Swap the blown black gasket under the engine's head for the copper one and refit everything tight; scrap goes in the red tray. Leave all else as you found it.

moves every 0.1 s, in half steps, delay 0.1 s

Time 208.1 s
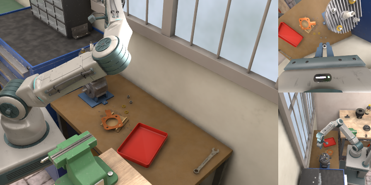C538 R476665533500600500471500596012e479618448

R576572454500562500500e507522454
R565584461498562499500e508524462
R550596470498558499500e511530472
R538604478500554500500e514534482
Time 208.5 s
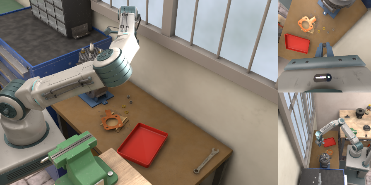C538 R491680524500600500514500599012e480623438

R525610484500552500500e515538489
R517612489500550500500e515540495
R508614495500546500500e516544502
R504614500500544500500e517546507
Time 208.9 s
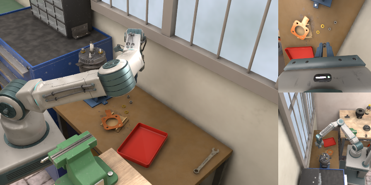C538 R496703521500600500548500587012e483630435

R500614500500542500500e517548511
R500612500500542500500e516548515
R500596500500534500500e513544516
R500578500500526500500e510538513
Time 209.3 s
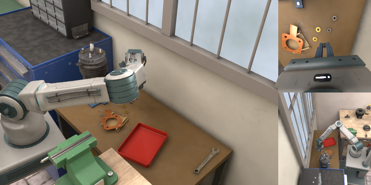C538 R496726521500600500572500569012e486640437

R500556500500514500500e507528509
R500538500e505522504
R500522500
R500510500
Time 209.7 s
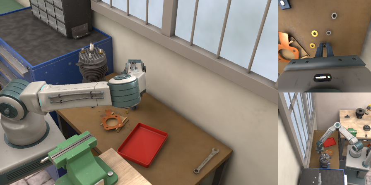C538 R496737521499600500578500563012e488647439

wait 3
R500500500
R500504500
R500506500
R500500500
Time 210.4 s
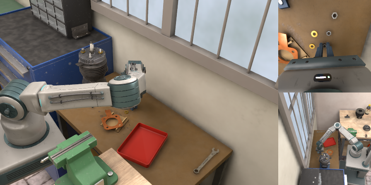C538 R496738521500600500578500563012e488647439

hold
hold
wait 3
R500500500500500500514
hold
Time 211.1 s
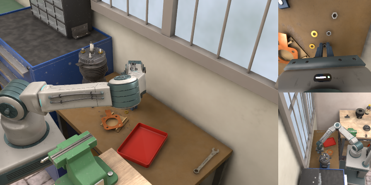C538 R496738521499600500578500563012e488647439

hold
hold
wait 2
R500484500
R500466500501504498500
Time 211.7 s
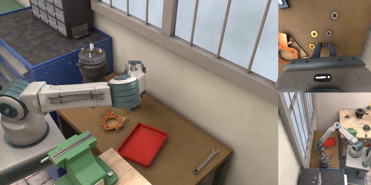C538 R496738521499600500578500563026e488647439

R500440500501514498500
R498420499500526500500e487452489
R500400500500536500500e483444489
R501394498499540502500e480438492
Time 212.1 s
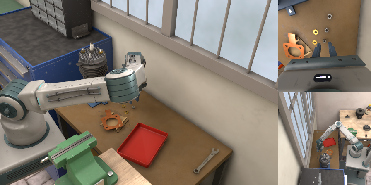C538 R496727521500600501583499556026e487640438

R498392499499540502500e476434495
R496392500499540502500e474436496
R492392503498540499500e472436500
R488392508498542499500e471436504
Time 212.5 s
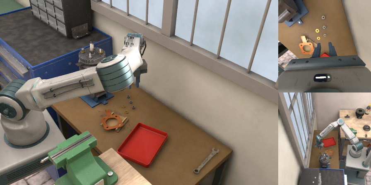C538 R495702521500600500596500526026e482627436

R480394514500546500500e467436508
R469398518499548502500e463436513
R458404525499552502500e460436521
R447412531500554500506e459434529
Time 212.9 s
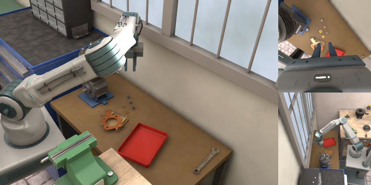C538 R491680524500600500600500494026e475614438

R436424537500556500500e456438535
R425438544499556502500e454442540
R418454552499556502500e456448547
R412468554499554502500e457454550
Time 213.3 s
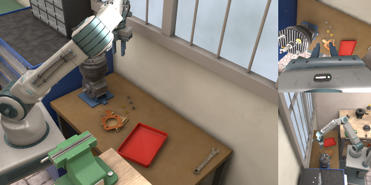C538 R477666532500600500590500455032e466601444

R411486553500550500500e460462553
R414504550500546500500e463472550
R439526534500536500500
R472542517499524502500
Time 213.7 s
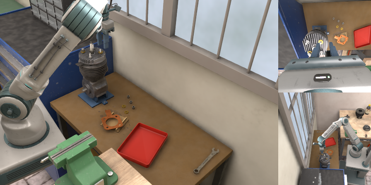C538 R461663542501600500572499430032e457593455

R494538504
R499524502502504501500
R500510500
R501504498
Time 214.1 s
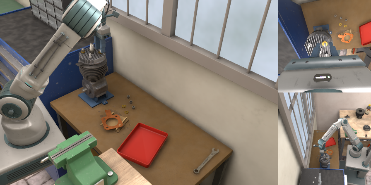C538 R458670545500600500563500423032e457592458

hold
hold
hold
R500504500
R500508500
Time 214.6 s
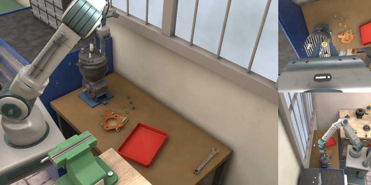C538 R458671544500600500563500423032e457593458

R500512500
R500510500
hold
R500502500
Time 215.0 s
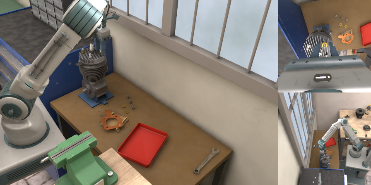C538 R458673544500600500563500423032e457593459

R500500500500500500486
hold
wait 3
R501500498500500500497
hold
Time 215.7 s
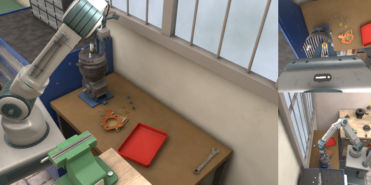C538 R458673544500600500563500423020e457593459

R500500500
hold
R500498500
R500486500
R500472500e499496497
R503458499500504500500e493492495
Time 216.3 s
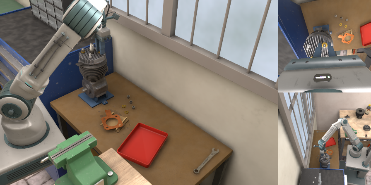C538 R458672544500600500563500423020e457593458

R512454496500508500500e490490492
R539466487498520499500
R571484478500530500500
R588510472499538502500
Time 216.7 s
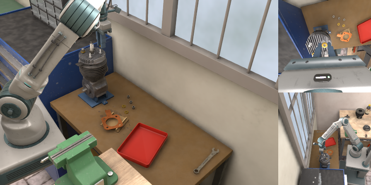C538 R461664543501600500558500419020e455591457

R588530472500540500500e521518485
R583552474500540500500
R578568477500538500500
R571580476500536500500
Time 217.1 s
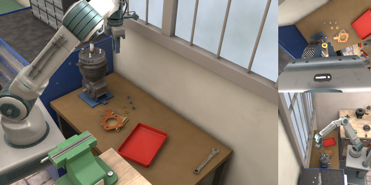C538 R478669538500600500534500406020e459594454

R561588481500536500500e533532504
R554596482500534500500e536538506
R546600486501530498500e535540509
R539602487501528498500e534542513
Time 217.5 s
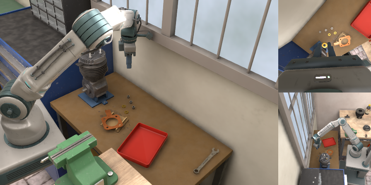C538 R492687533499600500509500400020e466601454

R534604490500528500500e533544515
R532606489500528500500e534548518
R529608492500528500500e533550519
R524606492501530498500e530552522
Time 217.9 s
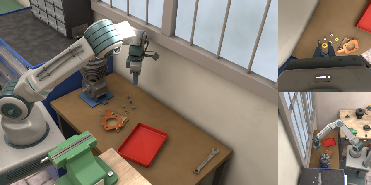C538 R499708531499600500489500401020e473610457

R520604493501530498500e527552524
R512590496500522500500e522546521
R505572498500516500500e518538520
R500550500
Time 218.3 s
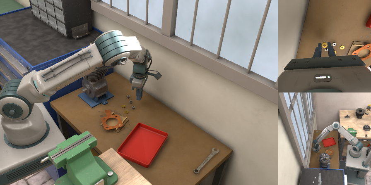C538 R503727530500600500471500404020e478620462

R500534500
R500518500
R500510500
R500502500
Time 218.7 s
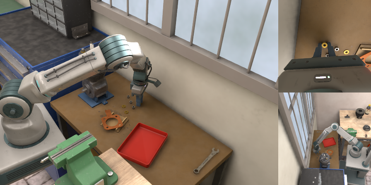C538 R503737530500600500467500406020e480625464

hold
hold
R500502500500500500512
hold
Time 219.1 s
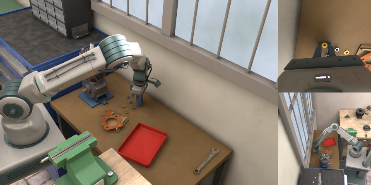C538 R503738530500600500467500406020e480625464

hold
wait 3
R498484499
R498464499500502500500
R493430502500506500500e481458484
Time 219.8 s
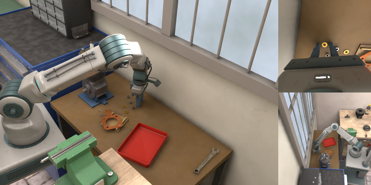C538 R503736530500600500467500406032e480624464

R486408503500510500500e474446479
R476392506500512500500e465434480
R469390507500512500500e459432484
R467390508499512502500e454434486
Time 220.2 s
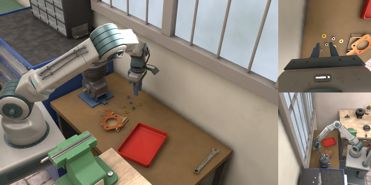C538 R501720530500600500461500408032e475614461

R465392508499512502500e451438487
R463390507500514500500e451440487
R460392508500512500500
R455394510499512502500
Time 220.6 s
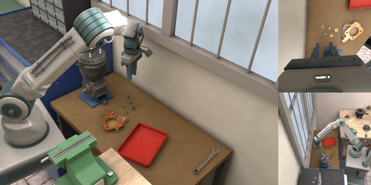C538 R492694532501600500452500413032e465600458

R450398513499512502500
R443402514500514500500e443452497
R435408513500514500500e441456496
R425418516499516502500e440458500
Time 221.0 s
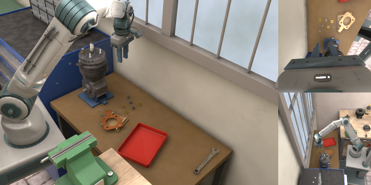C538 R482674535501600500444501417032e453589457

R417426521499516502492e436460505
R407436524500516500500e434462509
R401446522498516499500e434466509
R394462523497516501500
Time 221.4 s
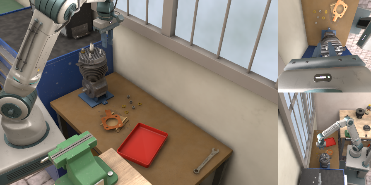C538 R464659539500600500435501424024e440581457

R394476525499514502500
R396500524500514500500
R407522519500514500500
R441546514500514500500e498502516
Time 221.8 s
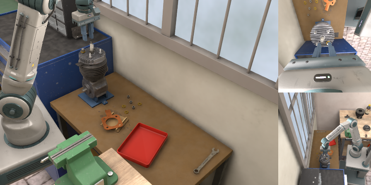C538 R445655543501600500428500431024e427575460

R476560506501510503500
R497550501501506503500
R500530500
R500512500
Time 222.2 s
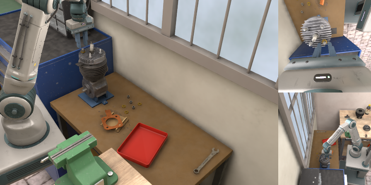C538 R438666545500600500423500436024e428576463

hold
hold
R500500500
hold
hold
